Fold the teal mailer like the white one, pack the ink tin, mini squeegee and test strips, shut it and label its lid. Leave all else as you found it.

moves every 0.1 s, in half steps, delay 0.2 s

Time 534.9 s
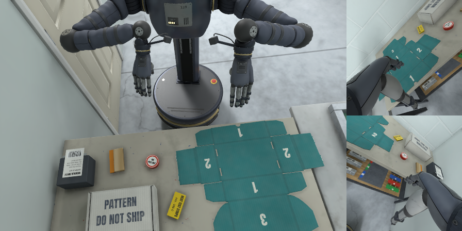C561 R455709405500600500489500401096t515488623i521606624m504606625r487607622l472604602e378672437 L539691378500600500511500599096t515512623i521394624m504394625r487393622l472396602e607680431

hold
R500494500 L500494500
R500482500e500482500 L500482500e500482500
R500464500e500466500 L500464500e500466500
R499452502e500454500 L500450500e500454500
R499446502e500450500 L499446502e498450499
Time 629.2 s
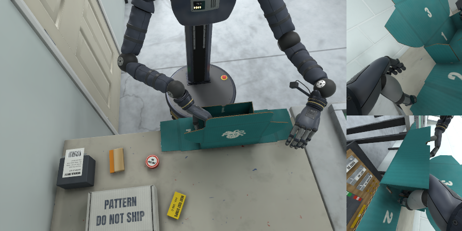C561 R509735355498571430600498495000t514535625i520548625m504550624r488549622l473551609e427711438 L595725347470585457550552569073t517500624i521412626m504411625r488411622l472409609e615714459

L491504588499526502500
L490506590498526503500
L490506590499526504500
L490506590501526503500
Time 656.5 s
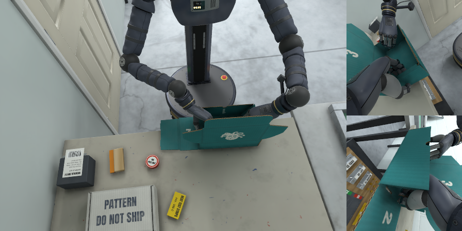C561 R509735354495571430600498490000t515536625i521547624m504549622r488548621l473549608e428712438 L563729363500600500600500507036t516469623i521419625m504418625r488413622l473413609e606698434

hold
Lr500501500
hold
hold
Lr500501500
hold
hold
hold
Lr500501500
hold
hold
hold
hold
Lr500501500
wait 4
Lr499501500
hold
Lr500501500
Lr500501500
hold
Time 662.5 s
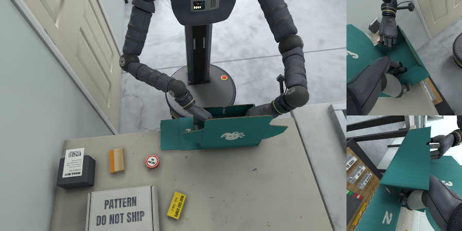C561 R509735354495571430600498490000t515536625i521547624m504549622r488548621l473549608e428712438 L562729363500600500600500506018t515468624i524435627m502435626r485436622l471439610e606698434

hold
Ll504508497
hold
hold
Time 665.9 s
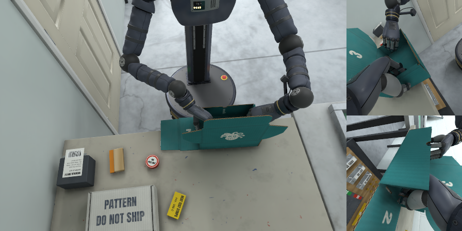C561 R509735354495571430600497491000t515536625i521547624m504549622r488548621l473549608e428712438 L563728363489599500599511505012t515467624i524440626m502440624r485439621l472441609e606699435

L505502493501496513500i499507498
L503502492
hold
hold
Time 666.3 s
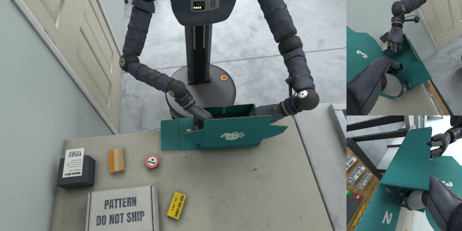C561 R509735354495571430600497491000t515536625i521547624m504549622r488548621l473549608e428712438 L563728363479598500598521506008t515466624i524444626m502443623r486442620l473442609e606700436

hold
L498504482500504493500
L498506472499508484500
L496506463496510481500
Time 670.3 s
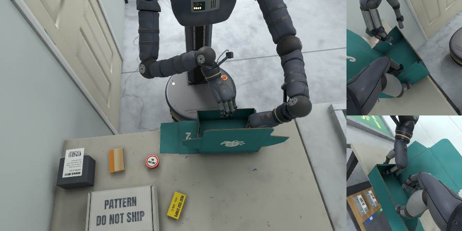C561 R534712372501597475549478416049t515515624i521579625m504579625r488579622l472580609e457712428 L562729356500600500600500496004t518465623i524446625m503447620r486447618l475448605e600692427

R548504516501536491500
R552504516500534493500e566492499
R561508513500530493500e555476484
R567512505499522494500e549462475
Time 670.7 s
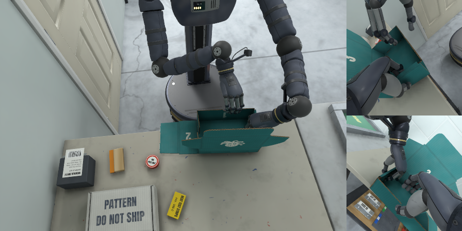C561 R544712376502597475523475406049t515515624i521579625m504579625r488579622l472580609e472712430 L562729356500600500600500496004t518465623i524446625m503447620r486447618l475448605e600692427

R568514500499512497500e541456472
R560514497e534458472
R536510498e518474484
R514504497e506490495
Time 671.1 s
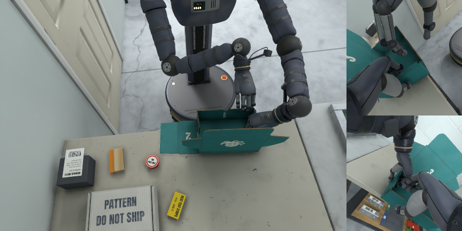C561 R556714377501597474509474404049t515515624i521579625m504579625r488579622l472580609e480706425 L562729356500600500600500496004t518465623i524446625m503447620r486447618l475448605e600692427

hold
hold
hold
R498502499
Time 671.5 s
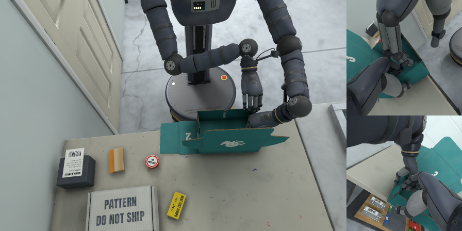C561 R561715377501597474509474404049t515515624i521579625m504579625r488579622l472580609e482702423 L562729356500600500600500496004t518465623i524446625m503447620r486447618l475448605e600692427

R497508498501498498500
R492518497501494498500e477502494
R489524495501492498500e469500489
R491524496e472498491
R492528497500498500500e480498494
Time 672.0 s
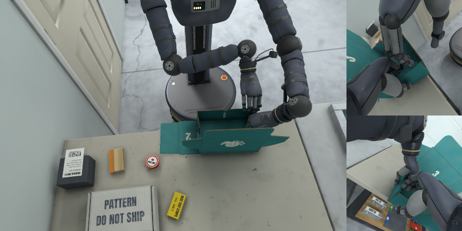C561 R560718377503597475512474404049t515515624i521579625m504579625r488579622l472580609e478703422 L562729356500600500600500496004t518465623i524446625m503447620r486447618l475448605e600692427

R493536495i500499501e483498496
R493542495505500503500e488500497
R495550494e489502498
R493554493e491504499 L503514499
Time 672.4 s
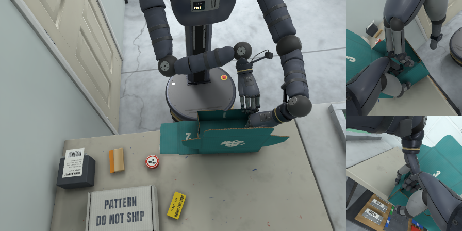C561 R560718377506596471513470405049t515515624i521580624m504579625r488579622l472580609e475701420 L562729356500600500600500496004t517465623i524446625m503447621r486447618l474448605e600691427

Ri500496501
hold
Ri500494502
Ri500493502
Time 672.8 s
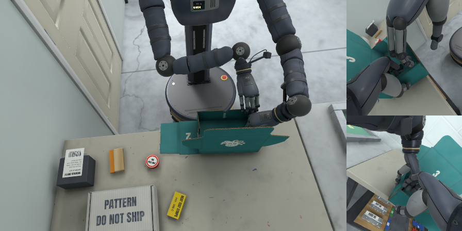C561 R560719378507595469513468406050t515515624i521582624m504579625r488579622l472580609e474701420 L562729357500600499600500496004t516465623i524446625m503447621r486447618l474448605e600692427

Ri500492502
hold
Ri500491501
hold
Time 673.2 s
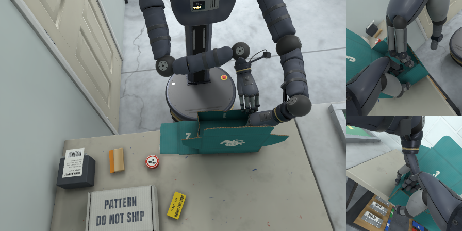C561 R560719378508594468513467406050t515515624i521581626m504579625r488579622l472580609e474701420 L563729357500600499600500497004t516465623i524446625m503447621r486447618l474448605e600692427

R495544487i500490500e501496498
R497532486e502480487
R497518486e502468479
R498506489i500491499e501462477
R498494492e503458475
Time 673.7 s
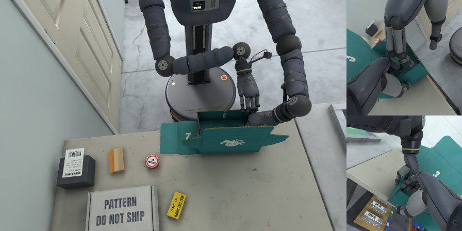C561 R560718377506595470514470406048t515515624i521578626m504579625r488579622l472580609e474697417 L563729357500600500600500496004t516465623i524446625m503447621r486447618l474448605e600692427

R499480494i499494499e503454475
R499476497i499499500e501462481
R501484498i500506500e501478491
Ri500507500 Lr501504498
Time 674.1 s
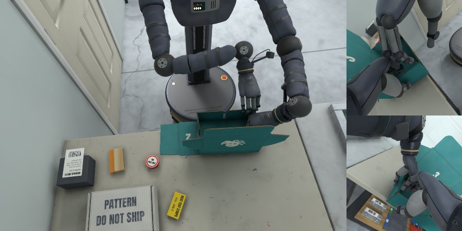C561 R559715376504596474514474404045t515515624i521571625m504579625r488579622l472580609e474688412 L563729356500600500600500496004t517465623i524445626m503447621r486447618l475449605e600692427

Lr501506497l502504498
Lr501507496l502505497
hold
R500500500 Lr502505497
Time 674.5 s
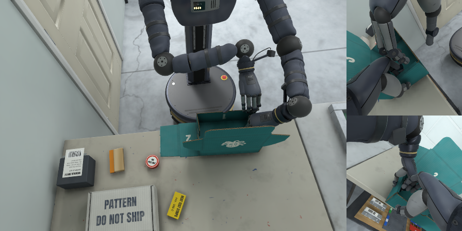C561 R559714376504597475514474404048t515515624i521578625m504579625r488579622l472580609e474687412 L563729356500600500600500496004t517465623i524445626m503447621r486449617l475450604e600692427

R499498502 Lr502504498
hold
R500500500
hold
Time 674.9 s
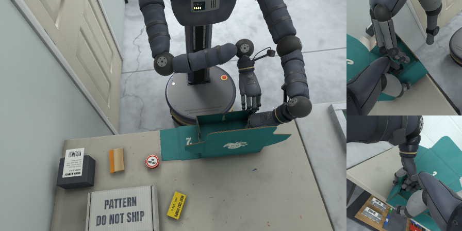C561 R559714376504597475514474404048t515515624i521578625m504579625r488579622l472580609e474687412 L563730356500600500600500496004t517465623i524445626m503447620r486449617l475451604e600692427

hold
Lt500501500i501492500m500491500r499489502l497488504
Lt500501500i500492500m500492499r500489502l497487504
Lt499500500i500492500m500492499r501489502l498487504
Lt500499500i501492500m499490501r499488502l498488502
Lt500499500i501497500m499493502r498493501l499494500
Li501500500m499496502r498497501l499498500
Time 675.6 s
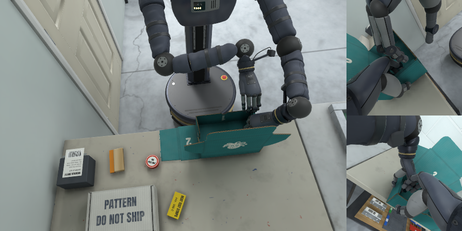C561 R560714376504597475514474404048t515515624i521578625m504579625r488579622l472580609e474687412 L563731356500600500600500497013t517466623i525437625m503439619r487438619l472438608e600692428

Lm500500501r499501500
Ll500501500
hold
hold
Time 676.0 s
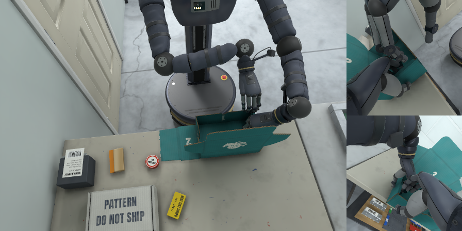C561 R559714376504597475514474404048t515515624i521578625m504579625r488579622l472580609e474687412 L563731356500600500600500497016t517465623i526436625m503433622r484433620l471434608e600692428

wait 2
L499498504
L498496506
L498494506
hold
L499500502
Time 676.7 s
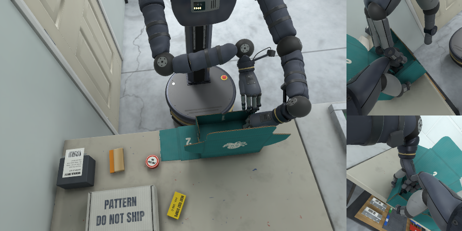C561 R560714376504597475514474404048t515515624i521578625m504579625r488579622l472580609e474687412 L563730357500600500600500497016t517465623i526436625m503433622r484433620l471434608e601693428

hold
hold
R451496498501488498500t500493500i500507500m500507500r500507500l501507500 Lt498514501i496492500m501494504r503494502l501492501
R400492494505476496500t500490500i500511500m500510500r500510500 Lt498521501i496485500m501487504r502487502l501487501
R371488490508470496500e339496501 Lr503488501
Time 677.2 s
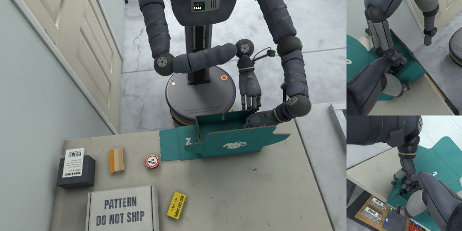C561 R557714376505597475517475405051t515514624i521579625m504580625r488581622l472583610e470688411 L563730358500600500600500497019t517467623i525434626m503432623r485432620l471432608e601693429

R372488492507470497500l501502500e340486514 Li498492500r501493500l501493500
R381490494504472498500l500502500e347482529 Ll501496500
R386496493501474498500l499503499e357480543 L503494502l500497500
R387500488497476498500e366476554 L500462500
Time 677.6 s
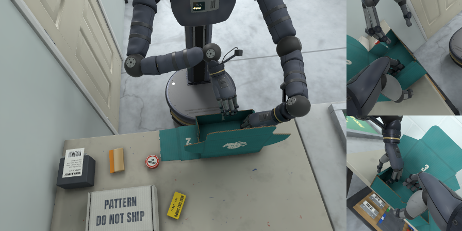C561 R530712374512597481536478409068t515505624i521589625m504588625r488589622l473589609e436686414 L562730357500600500600500497050t515486624i521421626m504421626r487420622l473420609e601693429

R385502484494478498500 L496428499
R385504484492478497500 L488416499498496499500
R389506482491480499500 L482426502498488499500
R396512475491482499500l500503499 L467454502497478498500
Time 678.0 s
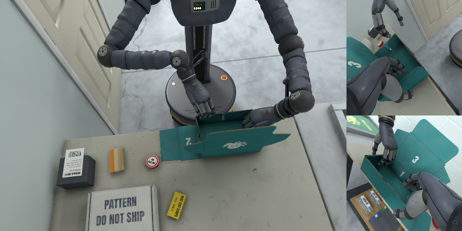C561 R506712371517596479551474418069t515505624i521589625m504588625r488589622l473588610e409681427 L561718357500600500600500498051t515486624i521420626m504421626r487420622l472418609e602689427

R405518462489482498500 L456484501495468497500
R430528440489486495500 L448502501496464495500
R455536421488490492500e499492497 L447506500495464497500
R473542411491492492500 L450520499494466498500
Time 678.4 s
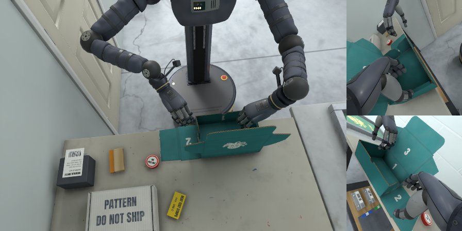C561 R488715365520595475559468426069t515505624i521589625m504588625r488589622l473589609e397676438 L554712358503600497599498515051t515486624i521420626m504421626r487420622l472418609e602691428

R479540410491492492500 L457540499495470497500
R487532409492494494500 L476566500497482498500
R492520405 L490584500
R501514406497500498500 L500586500
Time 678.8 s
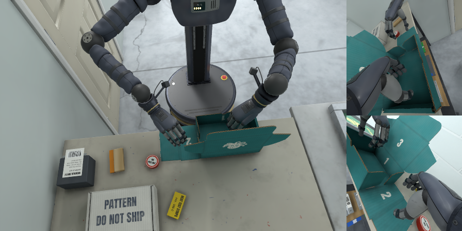C561 R482724344528591470562459433069t515505624i521589625m504588625r488589622l473589609e402674432 L544720357506600495592496538051t515486624i521420626m504421626r487420622l472418609e599699431

R507510405498500499500 L502574501
R508510406 L502556501
R508508414 L500538500
R504508447 L503532502
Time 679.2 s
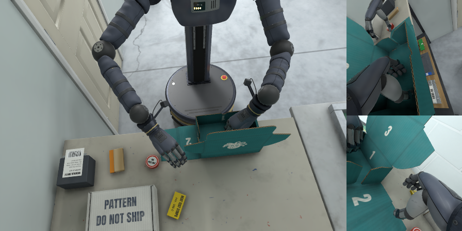C561 R483726326529591469561458433069t515505624i521589625m504588625r488589622l473589609e411678424 L544735357506600495592497539050t515486624i521421625m504421626r487420622l472418609e598704435

hold
R499504494 Li501496501
hold
Li501495501
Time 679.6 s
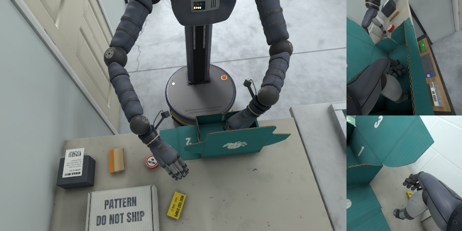C561 R484726317529590469561457434069t515505624i521589625m504588625r488589622l473589609e423682418 L543735357503600493592500538049t515486624i521423625m504421626r487420622l472418609e598705436

hold
R502504494 Li501494502
R500504493 Li501494502
Lt500499501i501493502
L504530501
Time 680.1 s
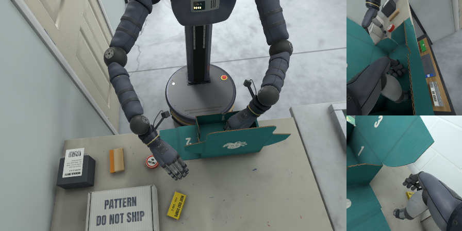C561 R484726317529590469561457434069t515505624i521589625m504588625r488589622l473589609e424682418 L544735357503600493592500539049t515486624i521423625m504420626r487420622l472418609e598705436

Lt500499500i501492501
Lt500500499
Li501491501
Re505518506 Lt500501500
Re512530508
Re516536509 Li501490501
